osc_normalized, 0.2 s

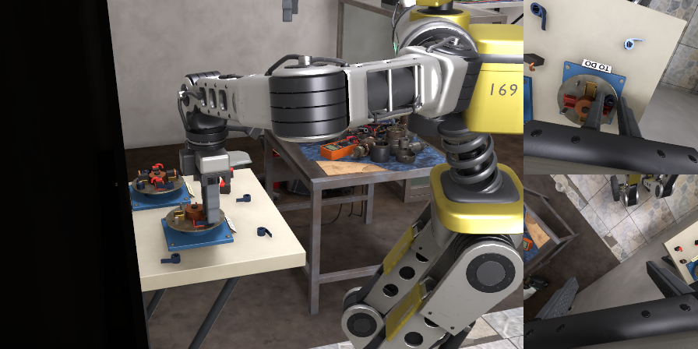R 345 -313 306, 0 0 -100, 0 100 0, 110. L 411 242 54, 0 0 -100, -45 89 0, 22. Base. Camera 168 1118 511, 16 -90 -40, -99 -17 -1

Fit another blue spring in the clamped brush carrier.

[0.000, 0.000, 0.000, 0.000, 0.000, 0.000, -1.00, 0.023, 0.039, 0.092, 0.000, 0.000, 0.000, 0.60, 0.000, 0.000, 0.000]
